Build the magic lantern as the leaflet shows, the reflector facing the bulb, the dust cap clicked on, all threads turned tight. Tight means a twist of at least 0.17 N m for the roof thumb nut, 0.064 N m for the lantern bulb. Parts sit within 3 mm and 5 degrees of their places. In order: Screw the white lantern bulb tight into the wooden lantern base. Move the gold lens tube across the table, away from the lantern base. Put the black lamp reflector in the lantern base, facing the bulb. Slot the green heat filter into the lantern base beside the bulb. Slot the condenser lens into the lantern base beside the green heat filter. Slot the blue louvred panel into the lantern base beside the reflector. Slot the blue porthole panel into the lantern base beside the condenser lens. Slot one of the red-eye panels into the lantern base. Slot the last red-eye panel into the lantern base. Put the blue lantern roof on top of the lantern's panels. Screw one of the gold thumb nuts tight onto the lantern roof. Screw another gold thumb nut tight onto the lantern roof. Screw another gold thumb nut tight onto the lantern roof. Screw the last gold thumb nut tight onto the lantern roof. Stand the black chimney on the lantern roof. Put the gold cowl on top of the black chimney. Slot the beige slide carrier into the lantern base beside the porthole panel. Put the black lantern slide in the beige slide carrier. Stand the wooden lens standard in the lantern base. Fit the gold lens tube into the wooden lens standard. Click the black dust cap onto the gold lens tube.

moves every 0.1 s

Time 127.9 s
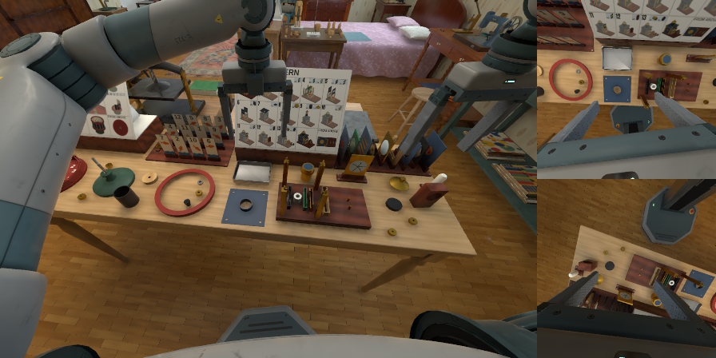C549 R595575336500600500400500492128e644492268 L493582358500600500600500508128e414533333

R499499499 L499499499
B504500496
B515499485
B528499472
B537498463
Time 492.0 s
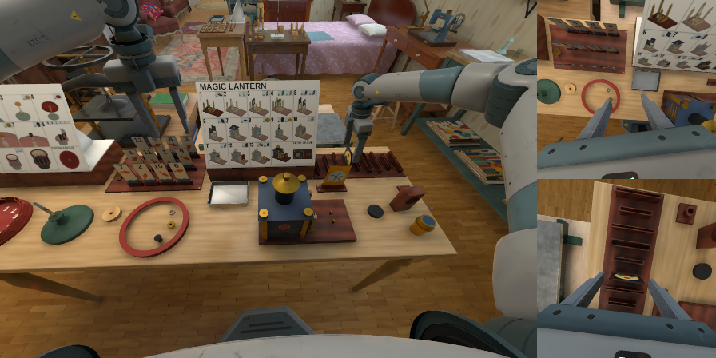C549 R586637403512599500504500400102e614540331 L436581359500600500597500526067e369533309

R500499499500500500460
R500499499500500500460
R500499499500500500460
R500499499500500500490
R500499498500500500490
R500499498500500500490
hold
hold
R500499499
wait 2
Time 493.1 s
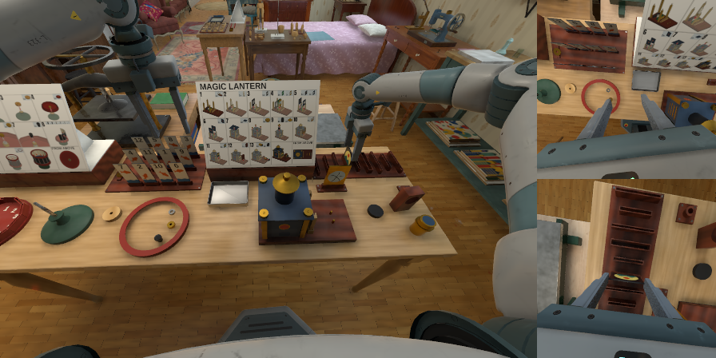C549 R586637403512599500504500400081e614540331 L436581359500600500597500526067e370533309

R500492499
R500485499
R500472499
R499462498e498480498
R498446497500498500500
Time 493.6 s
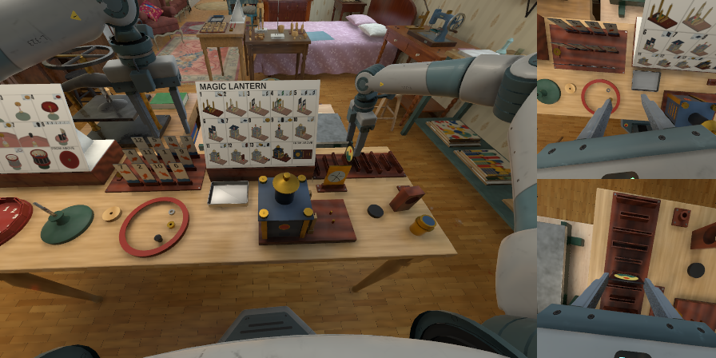C549 R586629403512599500504500400081e615537330 L436581359500600500597500526067e369533308

R496435494500494500500
R490434485500482499500
R483441475500469499500
R477457467500457499500
R474471463500452500500
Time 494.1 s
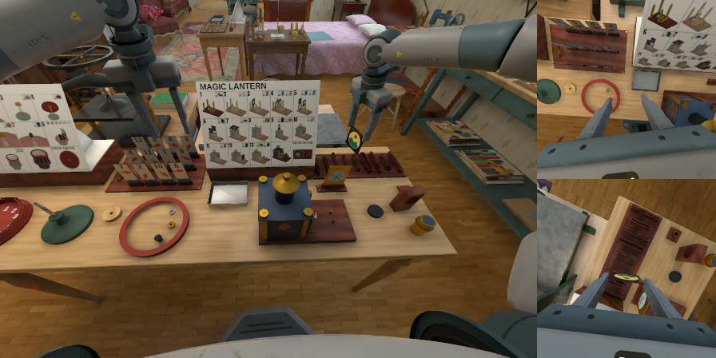C549 R580607396512599505537500407081e620524324 L436581359500600500597500526067e370533309

R473483461499449500500e517491484
R472489461499449500500e516494485
R472491461499449500500e515496486
R471492460499449500500e514497487
R471492460500449500500
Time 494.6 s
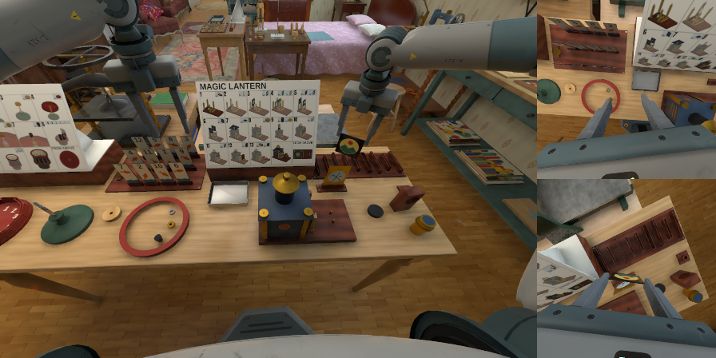C549 R571603383507599511585500447081e627521317 L436581359500600500597500526067e370533309

R471491460500448500500
R471491460500448500500
R471492459499449500500
R470492459499449501500e506500494
R471492458499449501500
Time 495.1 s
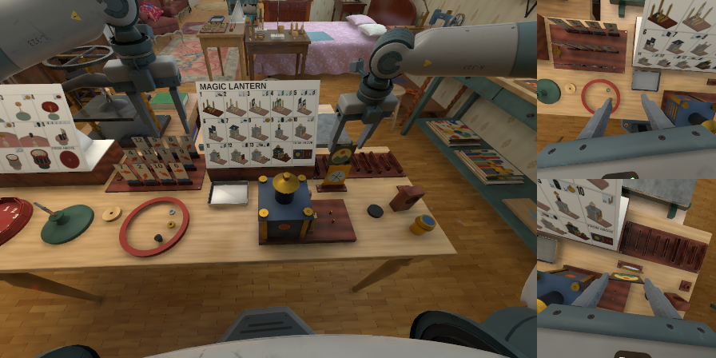C549 R559600367499599514599499514081e631521313 L436581359500600500597500526067e369533309

R471492458499449501500
R471492458500449500500
R471492458500449500500
R471492459500448500500e496499504
R472493458499448500500e493498506
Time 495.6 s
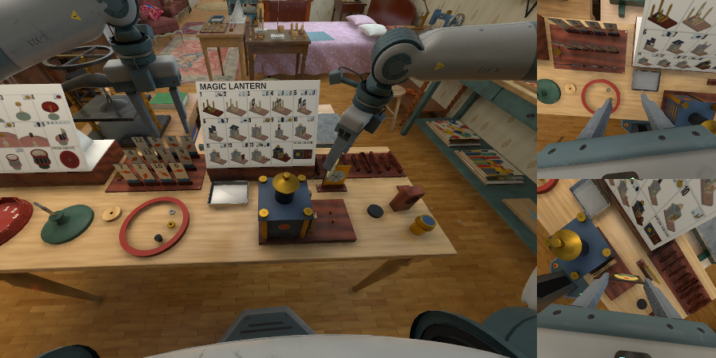C549 R547597350490599509561499580081e632521312 L436581359500600500597500526067e370533309

R472495458499449500500e490499509
R473504458499450500500e490504512
R475515461499453501500e488510515
R481526470499464501500
R488531480500477501500
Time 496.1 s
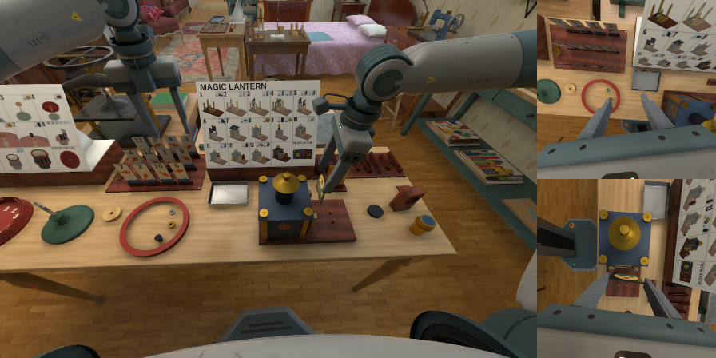C549 R537602336487599500503500600081e629522317 L436581359500600500597500526067e370533309

R494525489
hold
hold
hold
R500500499500500500500
hold
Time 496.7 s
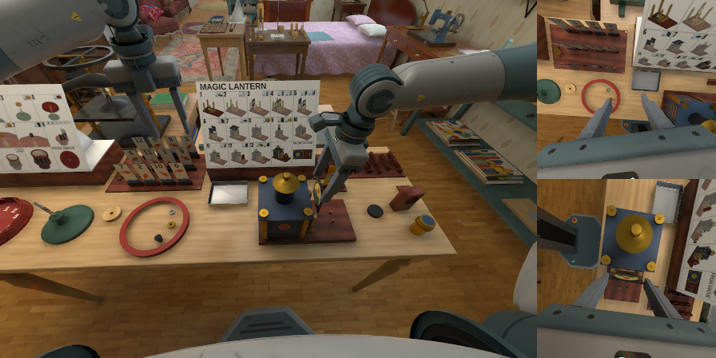C549 R536607334486599500497500600081e628526319 L436581359500600500597500526067e370533309

hold
hold
hold
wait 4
R496500499
R493502499
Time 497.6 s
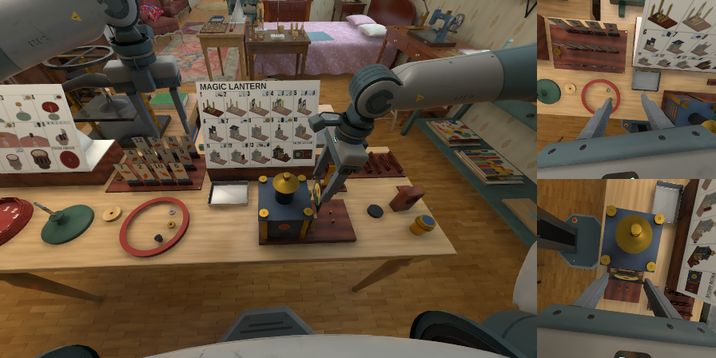C549 R536607334486599500497500600081e628526319 L436581359500600500597500526067e370533309

R492504499
R495506499
R498507499
R499508499
R500506499
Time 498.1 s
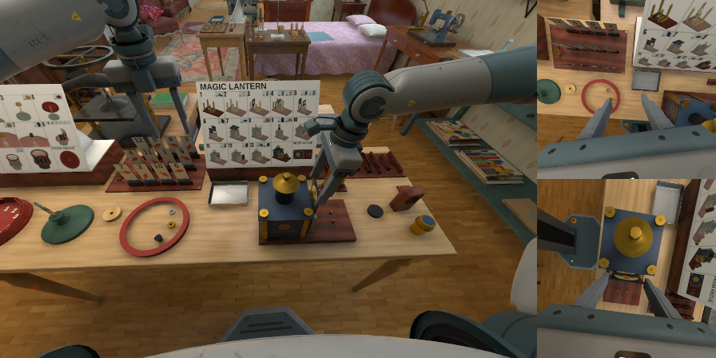C549 R534610334486599500497500600081e626527321 L436581359500600500597500526067e370533309

R500504499
hold
hold
hold
R500511499
R500524499e496512506
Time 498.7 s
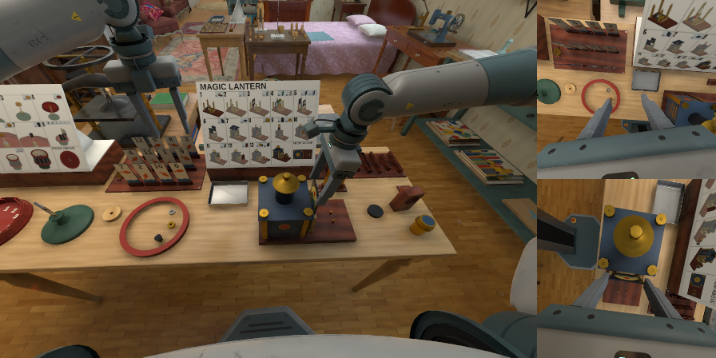C549 R534611334486599500497500600081e626528321 L436581359500600500597500526067e370533309

R500536499
R500539499
R500534499500500500500
R500526498
R500515498
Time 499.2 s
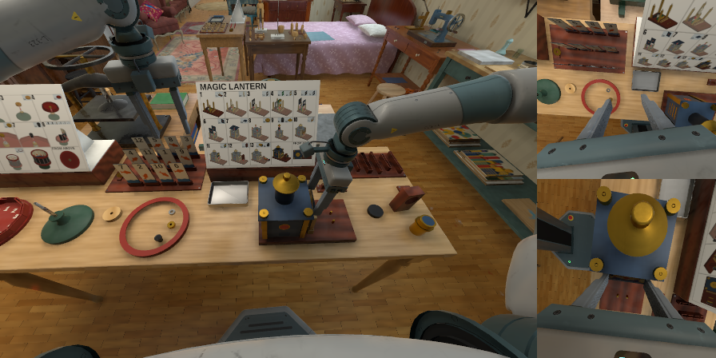C549 R534625334486599499497500600081e625536324 L436581359500600500597500526067e370533309

hold
hold
hold
hold
R500500499500500500511
hold
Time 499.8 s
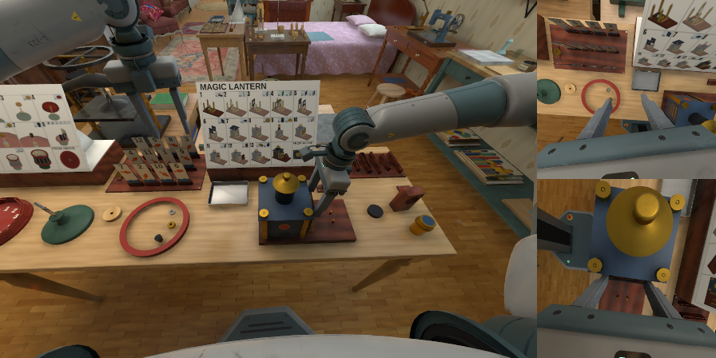C549 R534627334486599500497500600081e625537324 L436581359500600500597500526067e370533309

hold
hold
hold
hold
R503485499
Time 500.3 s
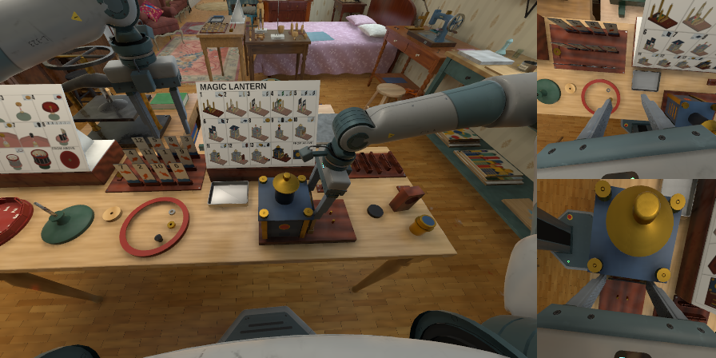C549 R534627334487599499497500600092e624537324 L436581359500600500597500526067e370533309

R510473500500502500500
R528468504500511499500e524483476
R548474508500520498500e537488464
R565486511499529497500e546497455
R575495513499534497500e549506449
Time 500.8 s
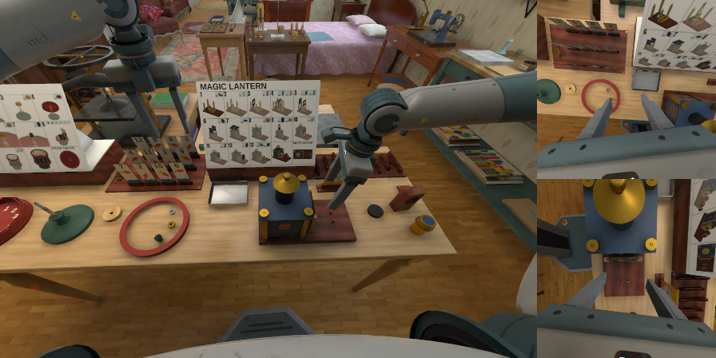C549 R549617337488599502518500598092e635533314 L436581359500600500597500526067e370533309

R579501514499537496500e547511448
R581504514499537496494e542514448
R580504514499537496500e536516451
R581504513498537496500e531515453
R581504513498538496500e526515457
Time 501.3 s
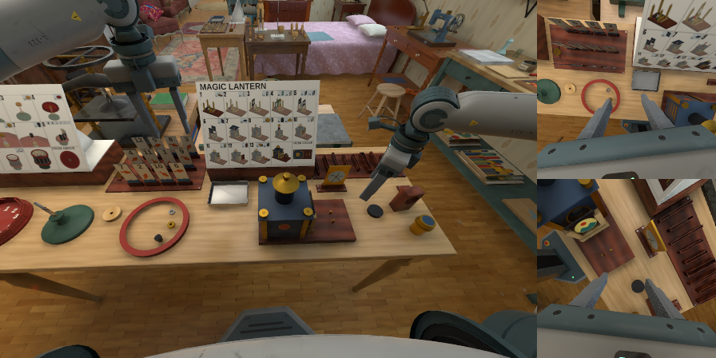C549 R580619343494600504564501577086e652538293 L435581359500600500597500526067e369533309

R581504513497538496500e522515461
R581504513497538497500e517513466
R580504512497537497500e515511468
R577505512497536497500
R571508511497533497500
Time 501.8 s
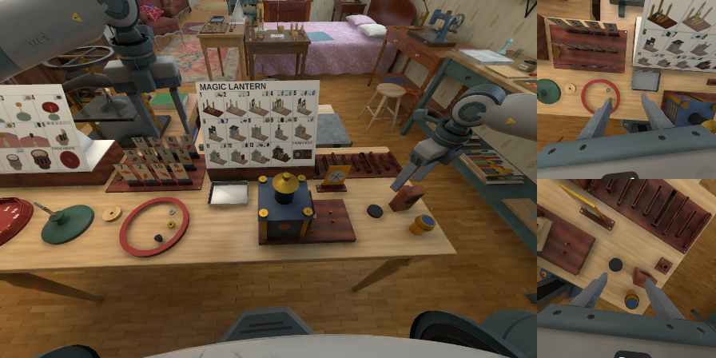C549 R609621348498600502591501541086e659544278 L435581359500600500597500526067e369533309

R554515508498526498500
R535522505499517498500
R518519502
hold
hold
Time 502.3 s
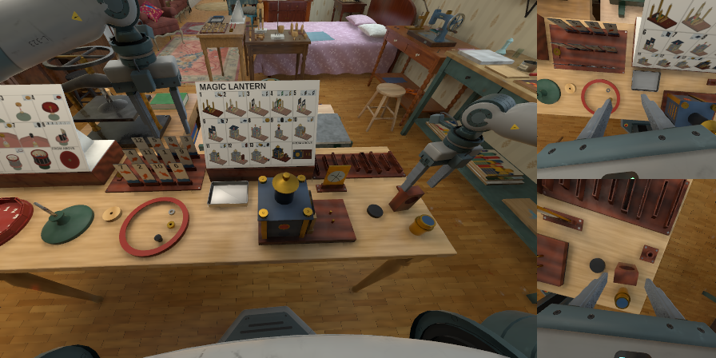C549 R623628350500600500598500518086e661546275 L435581359500600500597500525067e369533309

hold
hold
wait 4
R498498500
hold
hold
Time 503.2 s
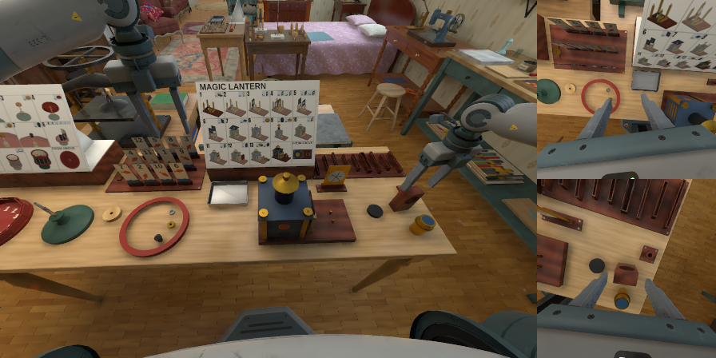C549 R623628350500600500598500518086e661546275 L435581359500600500597500526067e369533309

hold
hold
R498510497500501500500
R497522497500502500500
R497531497
R497532498
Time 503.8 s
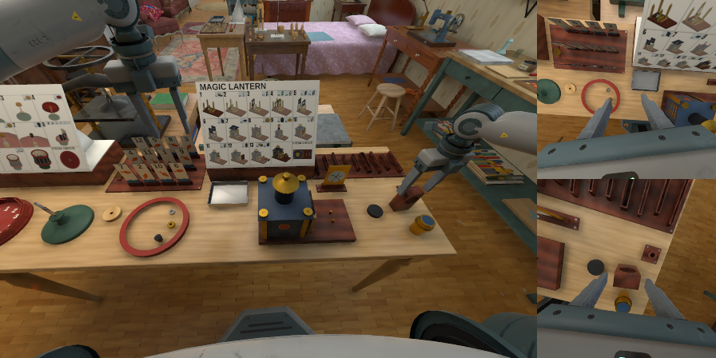C549 R623633350500600500599500516086e660547276 L435581359500600500597500526067e369533309

R498524498
R499513498
hold
hold
hold
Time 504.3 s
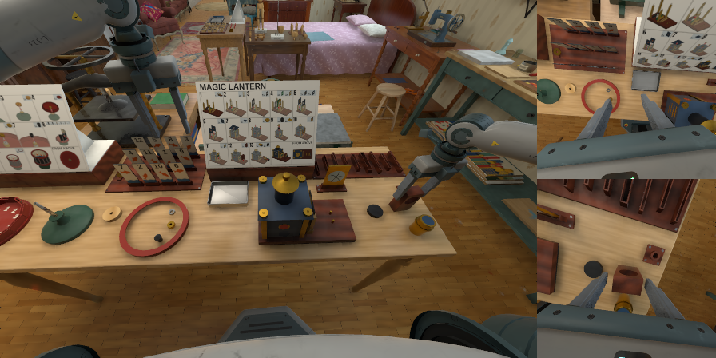C549 R623639350500600500599500516086e660549277 L435581359500600500597500526067e369533309

R499499499501500500460
R500499499501500500460
R500499499500500500460
R499499499500500500490
R499499499500500500490
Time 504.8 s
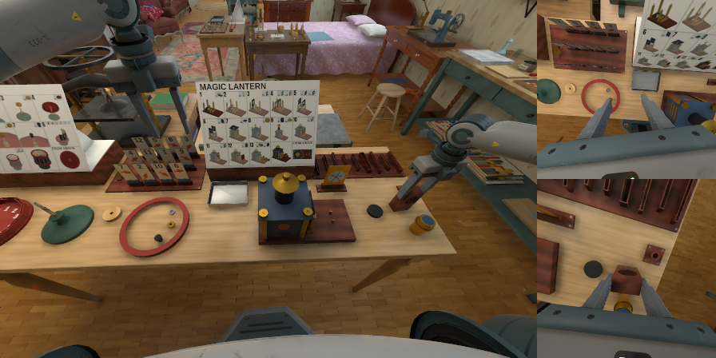C549 R623639350500600500599500516060e660549277 L435581359500600500597500526067e369533309

R499499499500500500490
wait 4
R495484499500498500500
R488471497500493500500e499491501
R468465493500481500500e497487507
R447469487500468499500e493487517
R431476483500458499500e487485529
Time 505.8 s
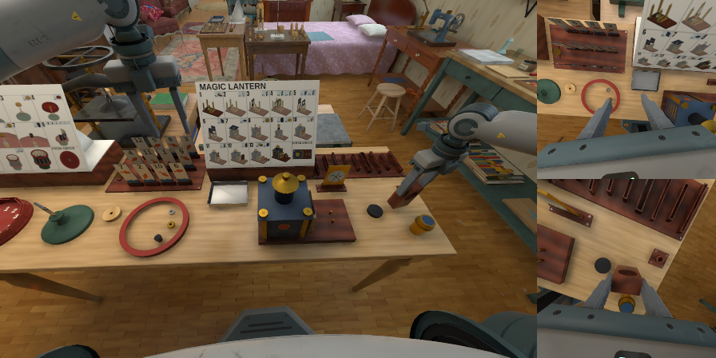C549 R615631348500600500595500532060e660546278 L435581359500600500597500526067e369533309

R422481482500453500500e483484536
R419484481500451500500e479484542
R418485480499450501500e474482547
R417485479499450500500e468481553
R417485480499450501500e462480556
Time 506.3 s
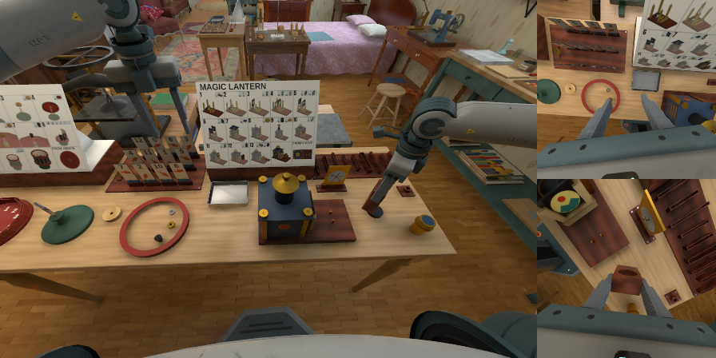C549 R584625342501600500556499583060e652540293 L435581359500600500597500526067e369533309

R418487480500451501500e457481557
R424491481499454501500e454482555
R440503485500464501500
R459514489500475500500
R478515493
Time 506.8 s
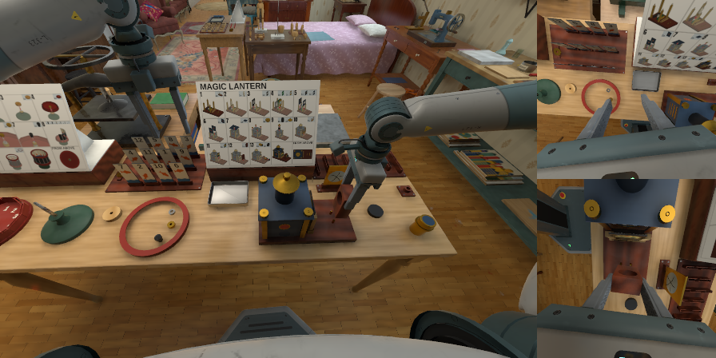C549 R558623335501600500502499600060e637534313 L436581359500600500597500526067e370533309

R490510496500494501500
hold
hold
hold
hold
hold
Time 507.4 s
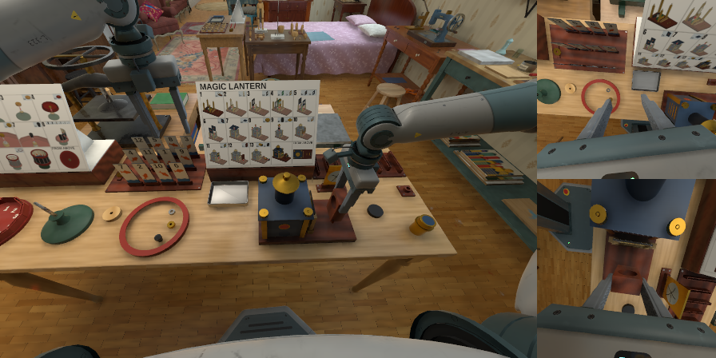C549 R555626335500600500497500600060e635535315 L436581359500600500597500526067e370533309

hold
R501500499
hold
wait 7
R500502499
R499505499499500499500
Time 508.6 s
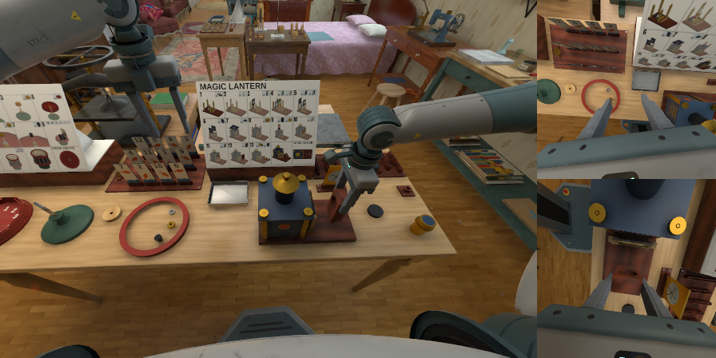C549 R555627335500600500497500600060e635535315 L436581359500600500597500526067e370533309

R499507499
R499507499
R500507500
R500507499
R500506499
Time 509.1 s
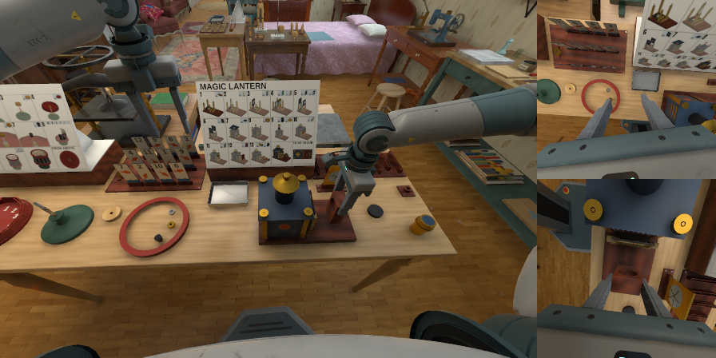C549 R555630335501600499497501600060e634537316 L436581359500600500597500526067e370533309

hold
hold
hold
hold
R500505499
R500510499
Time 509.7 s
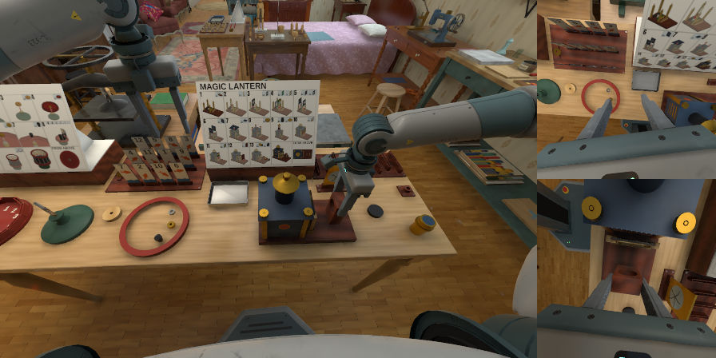C549 R555632335501600499497501600060e634538316 L436581359500600500597500526067e370533309

R500511499
hold
hold
hold
R500500499500500500512
hold
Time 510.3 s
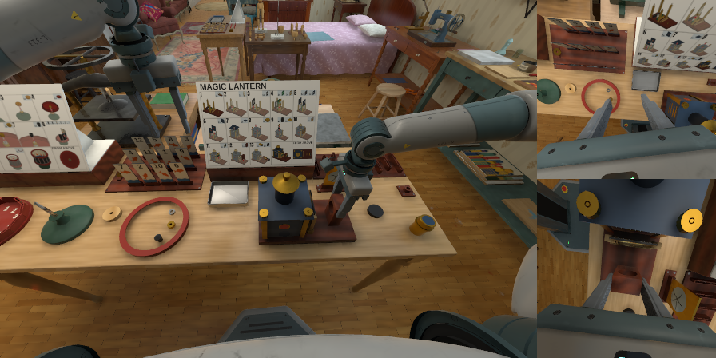C549 R555634335501600499497501600064e633540317 L436581359500600500597500526067e370533309

hold
hold
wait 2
R499484499
R502469498500501500500e502482494
R512458498500510497500e506475489
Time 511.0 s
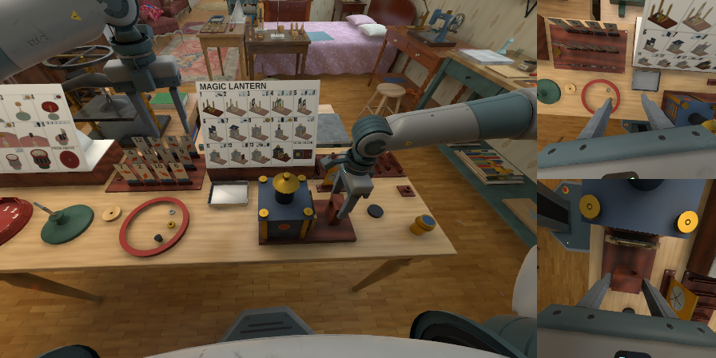C549 R555631335500600499497501600072e634538316 L436581359500600500597500526067e370533309

R525459496500520493500e508475486
R537472495499532490500e510483485
R545487494497539488500e511492486
R549498493496542487500e510500488
R550503492494542487503e509502489
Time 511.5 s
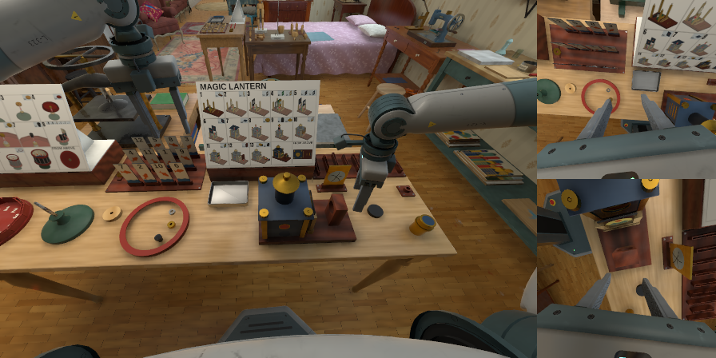C549 R569621334511599495536501593072e639532310 L436581359500600500597500526067e370533309

R548505491493542487500
R546504491492541488500
R544504490491540490500
R542504490490539491500
R540505491490538492500
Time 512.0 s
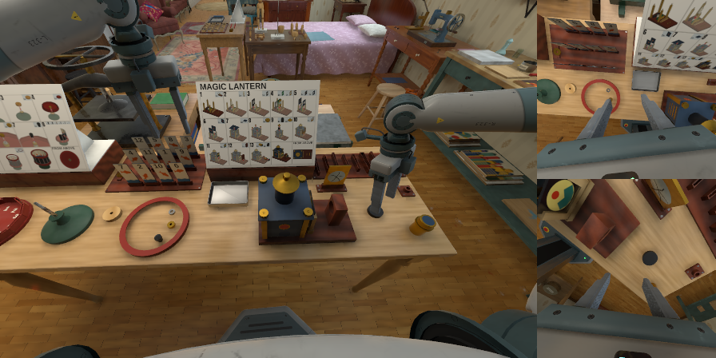C549 R585623331518596477577501564075e644534303 L436581359500600500597500526067e370533309

R538504491489537493500e513509485
R537504492489536495500e512507484
R536503492489535496500e513509483
R534503492489534497500e513511482
R533503492489534498500e514512480
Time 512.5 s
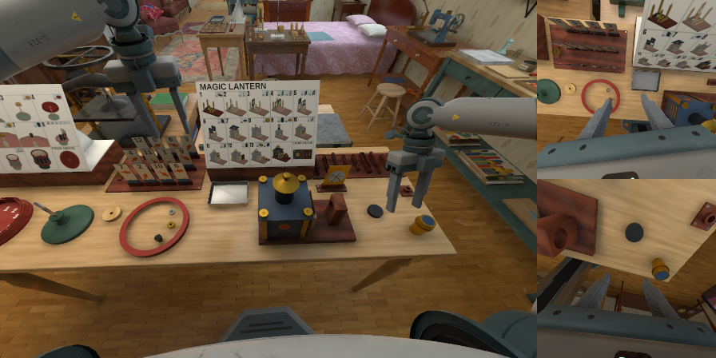C549 R602625327506589454599501513075e650538296 L435581359500600500597500526067e369533309

R532503493489533499500e512512482
R530503494490533501500e512512481
R529503495490533502500e512514480
R528503495490532502500e512517479
R528502496490532503500e511518480
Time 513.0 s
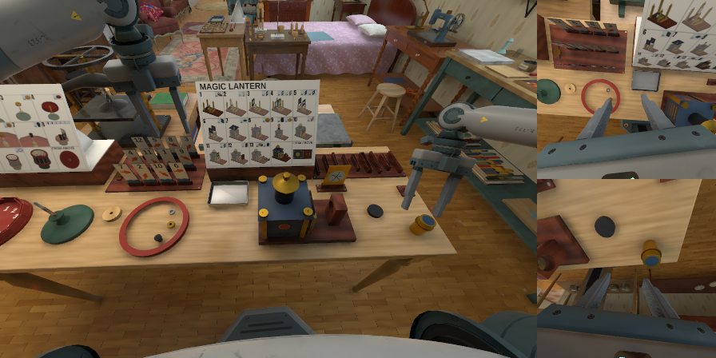C549 R614626325481581445595501468075e655544287 L435580359500600500597500526067e369533309

R528502496491531504500
R527504497492530505500
R525508498493529505500
R520515498494523504500
R515521499496517503500
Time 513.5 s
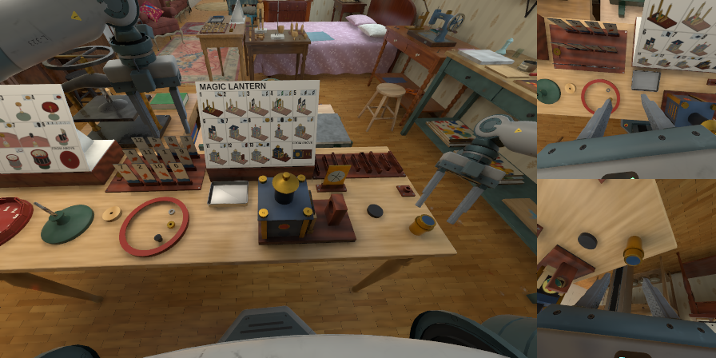C549 R623628325456573448576500435075e659550279 L435581359500600500597500526067e369533309

R508518499498510501500
hold
R501503499500502500500
hold
hold
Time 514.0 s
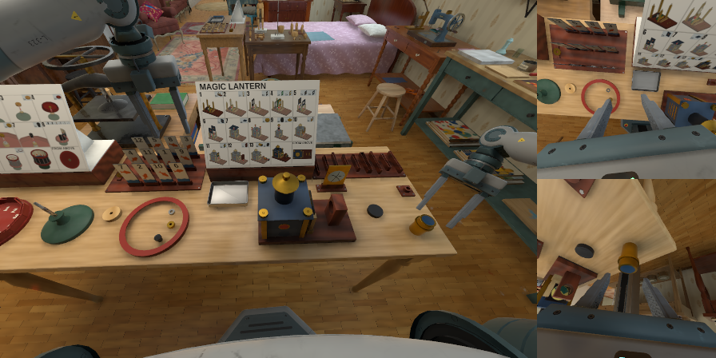C549 R626634325448571452568500427075e659552279 L435581359500600500597500526067e369533309

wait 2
R499499499
hold
R498499499
hold
R498498499
R498498499
hold
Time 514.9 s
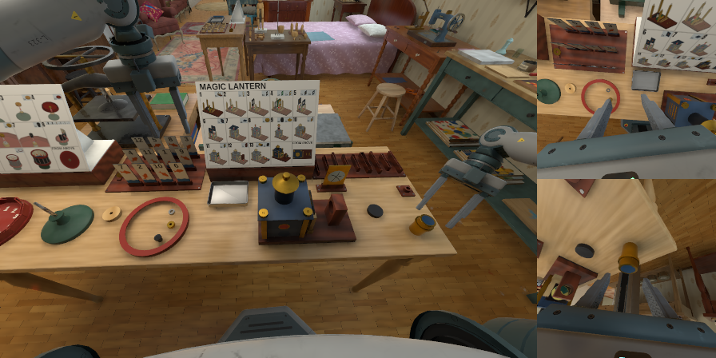C549 R626634325448571452568500427075e659552279 L435581359500600500597500526067e369533309

hold
hold
R499506499
R498514499
R498520499
R499520499
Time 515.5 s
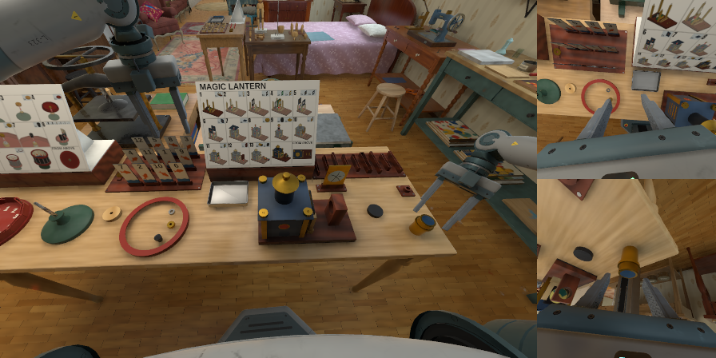C549 R626638325448571452568500427075e659552280 L435581359500600500597500526067e369533309

R499514499
R499507499
R499502499
hold
hold
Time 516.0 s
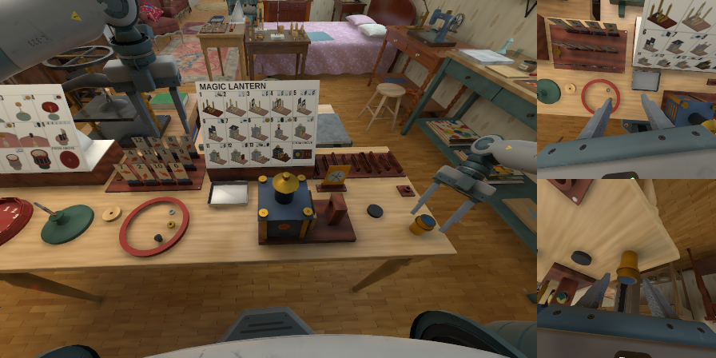C549 R626641325448571452568500427075e658554282 L435581359500600500597500526067e369533309

R499499499500500500460
R499499499500500500460
R499499499500500500460
R499499499500500500490
R499499499500500500490
R499499499500500500490
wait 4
R498486499502497498500
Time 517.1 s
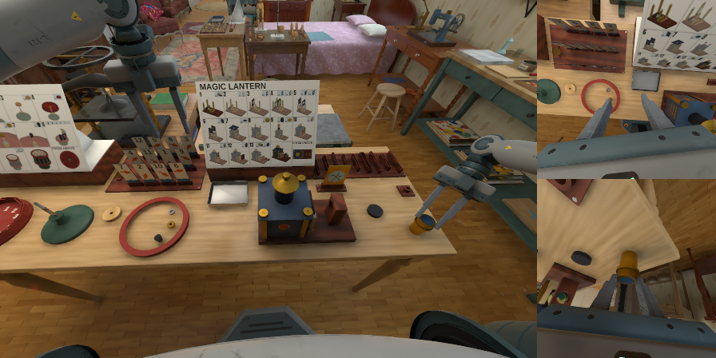C549 R626641325448571452568500427044e658554282 L435581359500600500597500526067e369533309

R496475499503493497500
R493472500507486494500
R491478500509481492500
R489488502512476491500
R488495503514474490500
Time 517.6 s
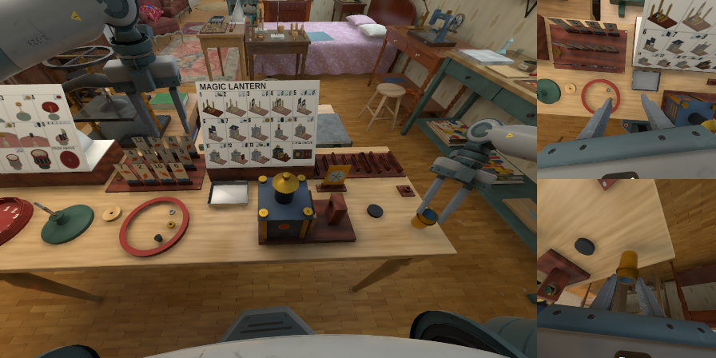C549 R623634325466580450582500443044e659550280 L435581359500600500597500526067e369533309

R487498504515473491500
R487499504517472492500
R486499505517471494500
R485499505518471495500
R483499507519470497500
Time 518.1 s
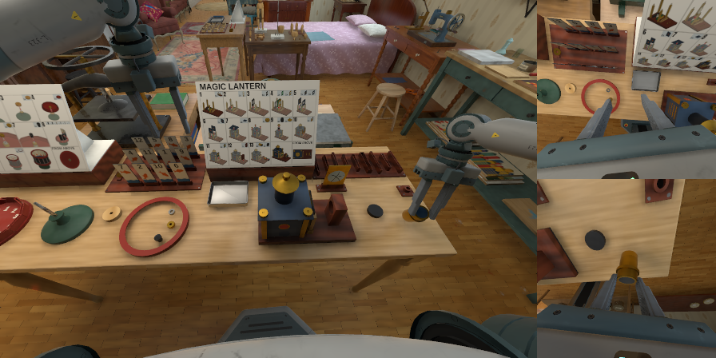C549 R618634327492592462598500479044e659548279 L435581359500600500597500526067e369533309

R482499507520470498500
R480499508521469500500
R479498508521468502500
R478497508521467504500
R476497508521466505500
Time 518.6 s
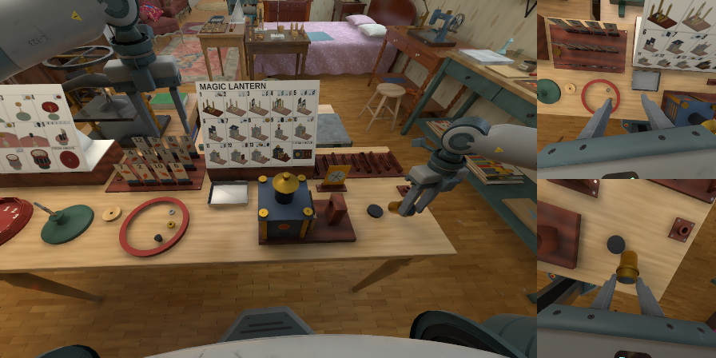C549 R611634331502599489597501523044e661549274 L435581359500600500597500526067e369533309

R475497509522466507500
R473497508521466509500
R473496507520466511500
R472496507518467513500
R473495506517468514500
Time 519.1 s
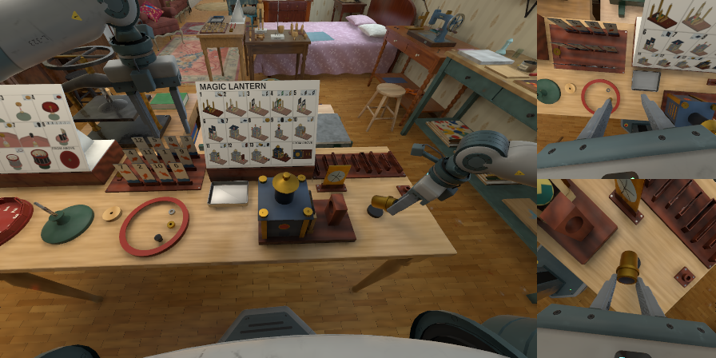C549 R600634335487598514577500564044e664552263 L435581359500600500597500526067e369533309

R473496505515469515500
R473495503514469516500
R473495502512470517500
R474495502510471517500
R475495501509472517500
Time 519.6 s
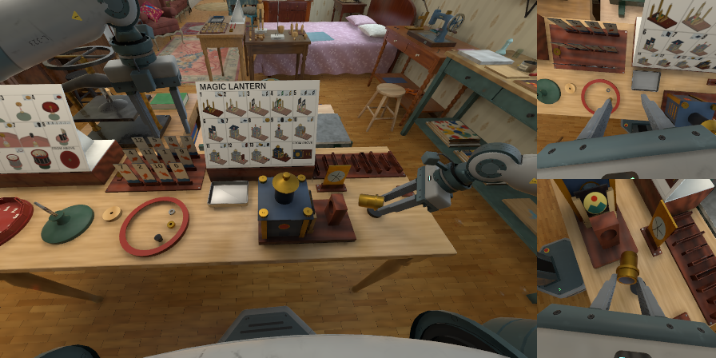C549 R590633336459589519543501590044e666554255 L435581359500600500597500525067e369533309

R475495500507472517500
R476495499506472518500
R476496499505473518500
R478500499504475517500
R482508499503479514500e493497533 Le501501501
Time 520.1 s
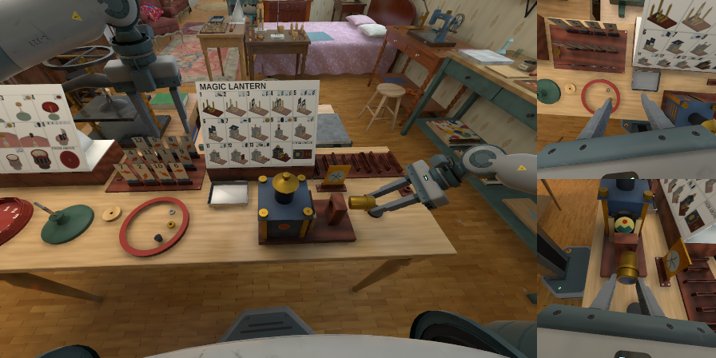C549 R581632336435576505508501600045e665554261 L435581359500600500597500526067e369533309

R486516498502485510500
R492514499501491506500
R496509498
hold
hold
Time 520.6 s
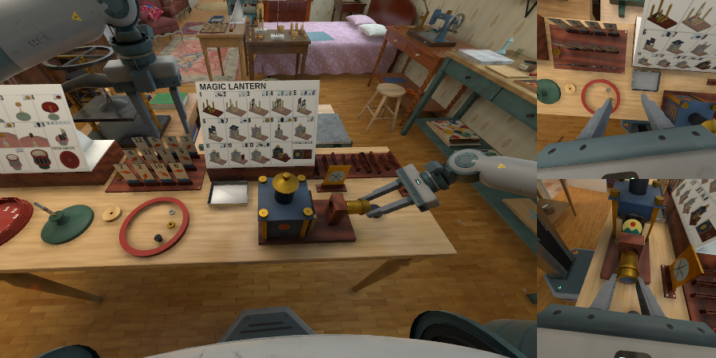C549 R578637335430571498497500600045e663554268 L435581359500600500597500526067e369533309

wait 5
R499498499
hold
hold
R496498499500499500500
R492498499
R489498499
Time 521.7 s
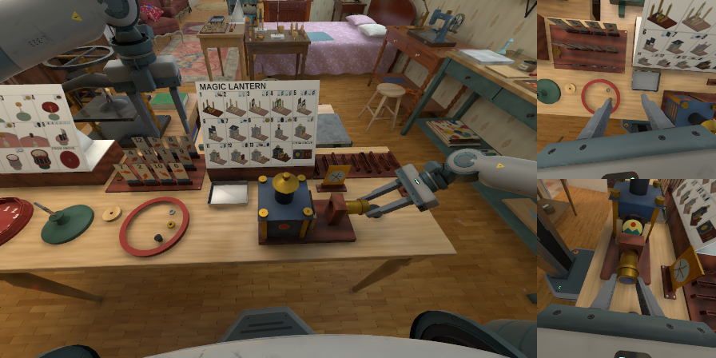C549 R578637336430571498497500600045e663554269 L435581359500600500597500526067e369533309

R488498499
R491498499
hold
hold
hold
hold
